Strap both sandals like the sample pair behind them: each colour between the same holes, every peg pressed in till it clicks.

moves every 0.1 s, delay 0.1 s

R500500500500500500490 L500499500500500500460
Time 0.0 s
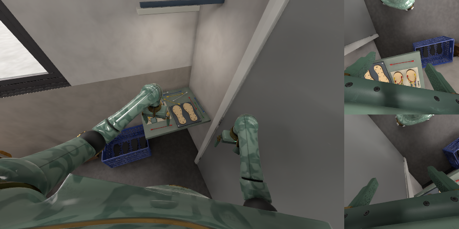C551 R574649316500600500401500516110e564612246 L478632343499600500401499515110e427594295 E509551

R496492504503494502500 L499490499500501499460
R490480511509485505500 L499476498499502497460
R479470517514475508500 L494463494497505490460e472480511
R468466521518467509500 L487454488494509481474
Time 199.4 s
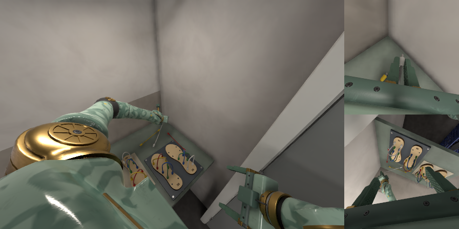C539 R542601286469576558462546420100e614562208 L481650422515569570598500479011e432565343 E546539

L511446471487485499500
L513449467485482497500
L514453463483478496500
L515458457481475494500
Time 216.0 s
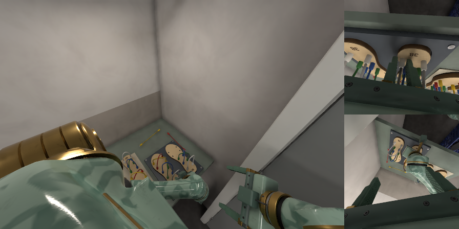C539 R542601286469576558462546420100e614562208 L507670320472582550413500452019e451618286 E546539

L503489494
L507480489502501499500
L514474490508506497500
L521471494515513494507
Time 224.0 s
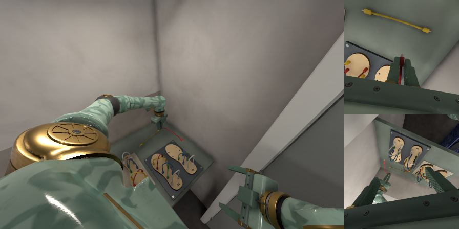C539 R542601286469576558462546420100e614562208 L477648391501600495554503584011e435564344 E546539

L519516456492484471500
L523517453493490471500
L524518454494493472500
L520517462495495476500
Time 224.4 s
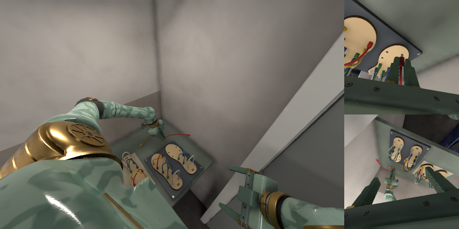C539 R542601286469576558462546420100e614562208 L485655372543590488534496594011e421564338 E546539

L516514471497497481500e494512491
L511512480498498487500e498513493
L507509488498498492500
L503505493499499496500
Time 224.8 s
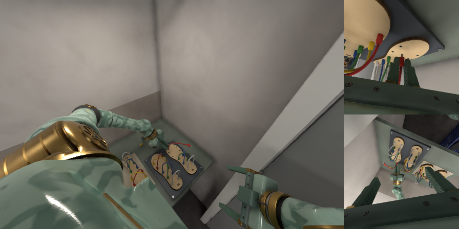C539 R542601286469576558462546420100e614562208 L491661362563577487529492596011e418569334 E546539

hold
hold
hold
hold
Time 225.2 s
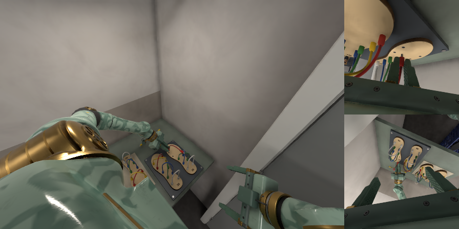C539 R542601286469576558462546420100e614562208 L492662360566574487527492596011e417571333 E546539

hold
L499499501
hold
hold
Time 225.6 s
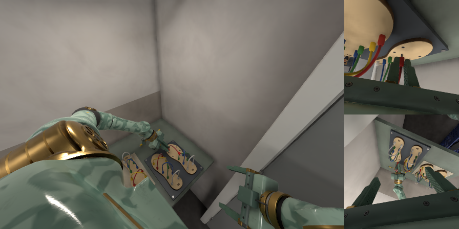C539 R542601286469576558462546420100e614562208 L492662361566574487527492596011e417571333 E546539

hold
L500506500499500500500
L500512500498500500500
L501511500
L500507499e502510495
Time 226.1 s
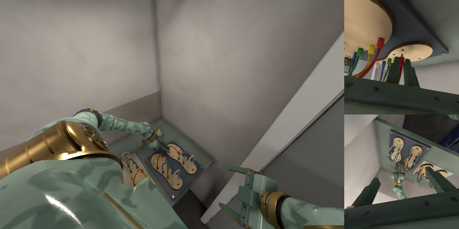C539 R542601286469576558462546420100e614562208 L492664361566574486528494596011e419574333 E546539

L500505499e501508496
L499505499
hold
hold
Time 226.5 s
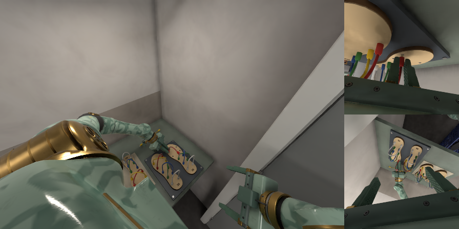C539 R542601286469576558462546420100e614562208 L492667361566574486528494596011e420577331 E546539

hold
L500505500
L500509500
L500511499
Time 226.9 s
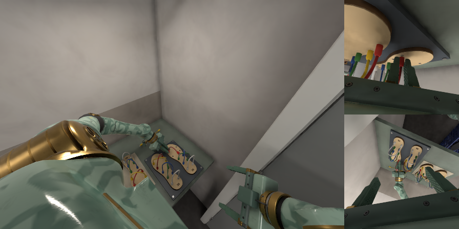C539 R542601286469576558462546420100e614562208 L492668361566574486528494596011e420577331 E546539

L501513499
hold
hold
L500509499500499502500
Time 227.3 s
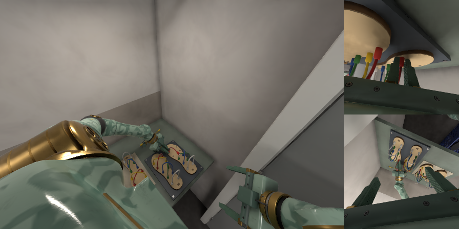C539 R542601287469576558462546420100e614562209 L492669361567573485528494596011e421579331 E546539

hold
hold
hold
hold
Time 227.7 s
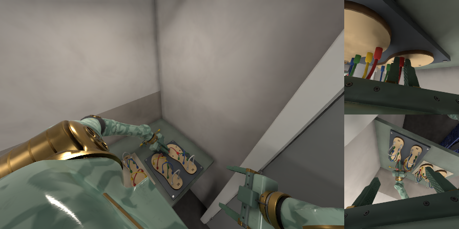C539 R542601287469576558462546420100e614562209 L492669361567573486527494596011e421579331 E546539

hold
hold
hold
hold
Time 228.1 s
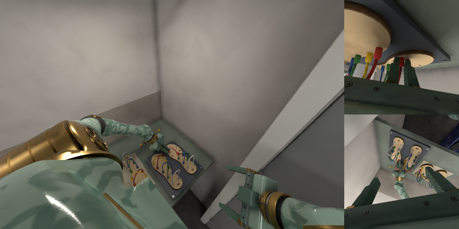C539 R542601287469576558462546420100e614562209 L492669361567573486527494596011e421579331 E546539

hold
hold
hold
hold
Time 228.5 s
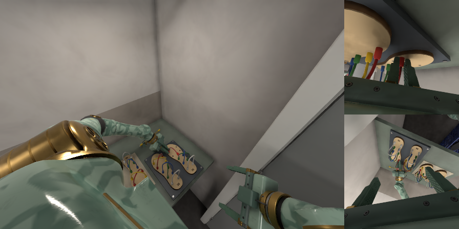C539 R542601287469576558462546420100e614562209 L492669361567573486527494596011e421579331 E546539

L501504499
L501501499500500502510
L501500499500500501508
hold
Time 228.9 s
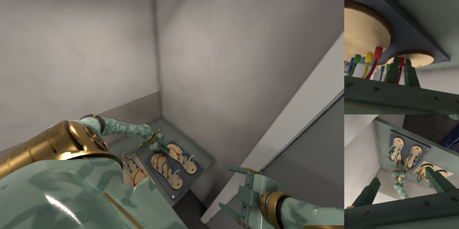C539 R542601286469576558462546420100e614562208 L492669361566574485527495596020e420579330 E546539

hold
L498498500
L491491502
L483482504500500500507
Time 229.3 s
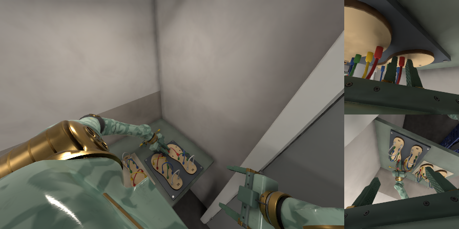C539 R542601286469576558462546420100e614562208 L492669361566574486527494596019e420578331 E546539

L479472506
L478466510502500500500
L480473526511497503500
L485483542520493506500
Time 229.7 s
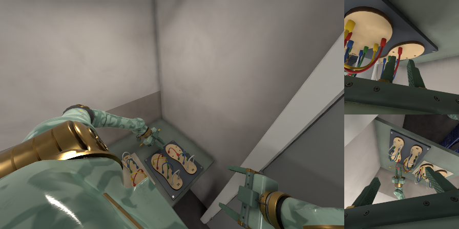C539 R542601286469576558462546420100e614562208 L483656365565575489526491596026e413568332 E546539

L491490551528492506500
L496492552533494505500
L502489547536497503500
L507483541537500501500
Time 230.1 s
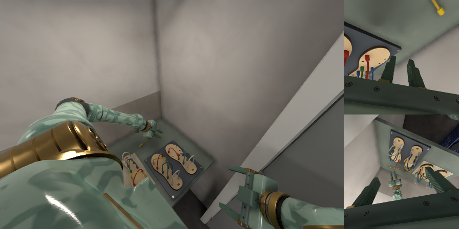C539 R542601286469576558462546420100e614562208 L479652383559578522520459589026e411561333 E546539

L511477536539504499500
L515472531541507499500
L518470521540511499500
L520469512538514498500e507511501
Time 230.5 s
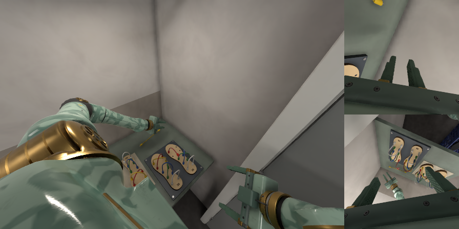C539 R542601286469576558462546420100e614562208 L485641400563550560525415546026e413562334 E546539

L522470503536516498500e508512501
L525471496534518499500
L525474488533520500500
L525475482533522500500
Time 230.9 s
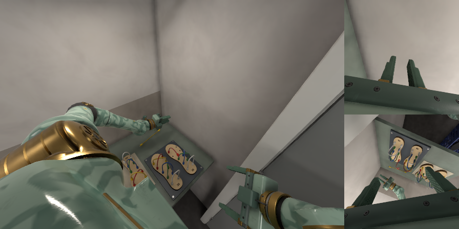C539 R542601286469576558462546420100e614562208 L495629401579517559528404490026e415567334 E546539

L524478477533524500500
L523481472532525501500
L521485466531527501500
L518488462531528501500
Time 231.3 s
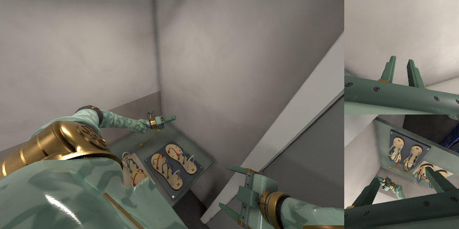C539 R542601286469576558462546420100e614562208 L504621392594498535518418445026e419571334 E546539

L515492460530529502500
L511496458530531502500
L507501457529532502500
L502505456528533503500
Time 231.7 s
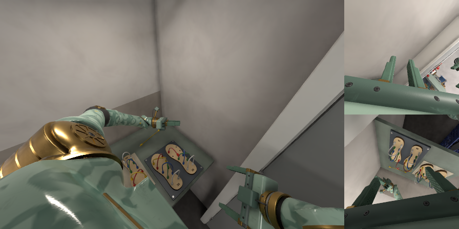C539 R542601286469576558462546420100e614562208 L510617376599494490488451414026e425573337 E546539

L497508457528534503500
L493511459527536503500e519493511
L488514464524536504500
L485515469521534505500
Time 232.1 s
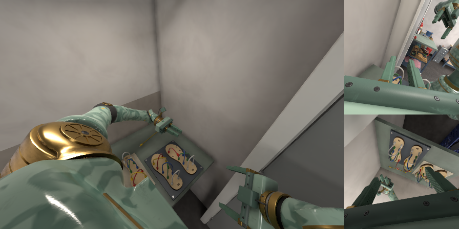C539 R542601286469576558462546420100e614562208 L508621356578515439441488420026e431571340 E546539

L485513475517529504500
L487511481513523504500
L493511484508516503500
L499511485504510502500
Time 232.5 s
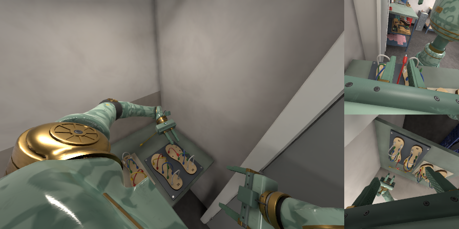C539 R542601286469576558462546420100e614562208 L502627346549535420415498447026e437569343 E546539

L501506490502505501500
hold
hold
L500500500
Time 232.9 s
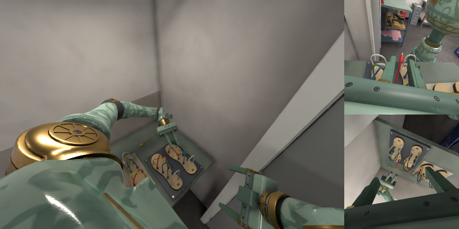C539 R542601286469576558462546420100e614562208 L503629343543537418412499453026e438569344 E546539

L501501499
L503506492502500500500
L505511486504501501500
L505512485
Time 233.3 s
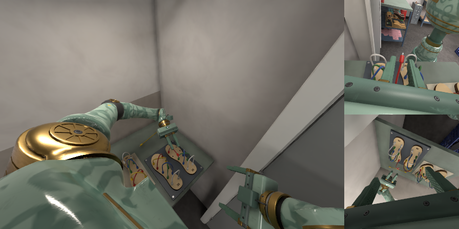C539 R542601286469576558462546420100e614562208 L503631340543539419412499453026e438569343 E546539

L505511487
L505508490501500500500
L504506493
L501503496
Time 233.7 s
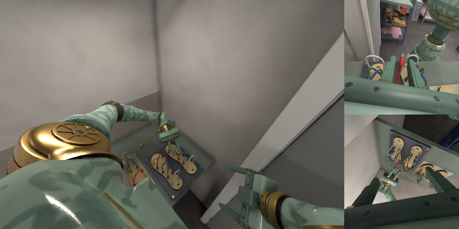C539 R542601286469576558462546420100e614562208 L506636336542541419411500454026e438571343 E546539

L500501498500500500474
hold
L500499500
hold
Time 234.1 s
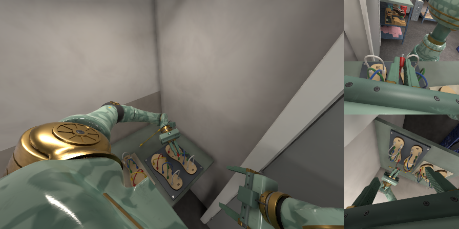C539 R542601286469576558462546420100e614562208 L506636335542541419411500454011e438572342 E546539

L500499501500499501500
L503499504498494506500
L506498508496488512500
L507497511494483516500
L507496514491480519500
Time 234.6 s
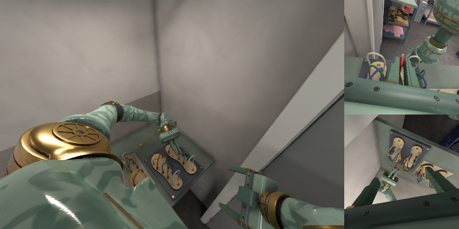C539 R542601286469576558462546420100e614562208 L507636337545543422416490446011e437571342 E546539

L506496515488478520500
L506497515486477521500
L505498516484477521500
L504498516481477520500e500495502
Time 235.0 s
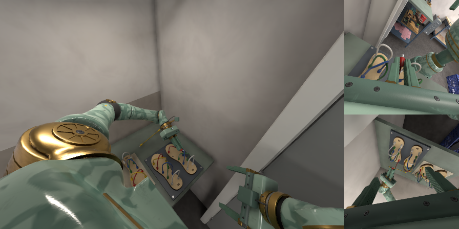C539 R542601286469576558462546420100e614562208 L510634343555546430444458428011e435569343 E546539

L502498515479478519500e501496502
L502498515478478519500
L501500513477479519500
L500501512476480518500
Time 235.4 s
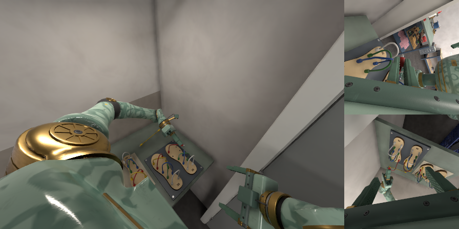C539 R542601286469576558462546420100e614562208 L511634349563544436480430432011e435568343 E546539

L500502512476481517500
L500503511475481517500
L499504510474481517500
L499505509474482516500
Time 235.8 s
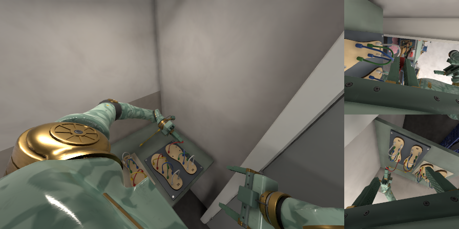C539 R542601286469576558462546420100e614562208 L511635355572539442522409466011e436569343 E546539

L499506509474482516500
L499507509474482517500
L499507508474482518500
L499508507475482518500
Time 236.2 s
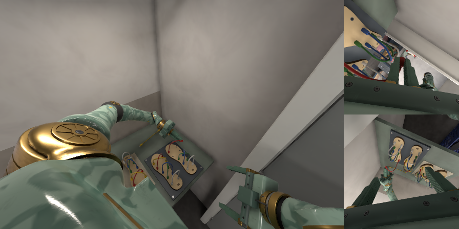C539 R542601286469576558462546420100e614562208 L511637359578536448548413512011e437571342 E546539

L499509507477482518500
L499510506478483518500
L499511505480484519500
L500511505482485519500
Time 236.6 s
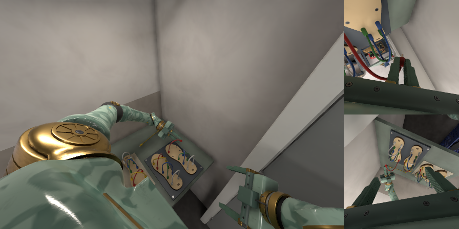C539 R542601286469576558462546420100e614562208 L511641362580539455559435549011e437571342 E546539

L500512504484486520500
L500514502486488520500
L500516502488489521500e510492506
L501518501490490521500
